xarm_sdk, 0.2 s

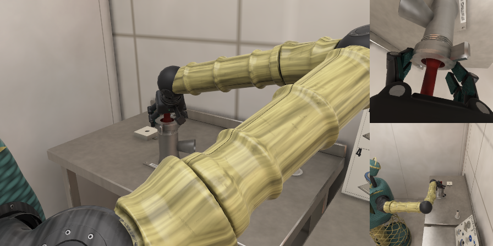R 832 -149 170, 67 25 -70, -34 94 0, 85. Base. Camera -162 -363 545, 92 14 -36, 14 -99 -3
arm.set_servo_cartesian([831.8, -149.2, 169.6, 179.7, 45.5, -160.2])
arm.set_gripper_position(646)
base.move(0.0, 0.0, 0.0)

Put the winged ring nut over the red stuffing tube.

arm.set_servo_cartesian([831.0, -148.7, 163.2, 179.8, 45.4, -160.2])
arm.set_gripper_position(572)
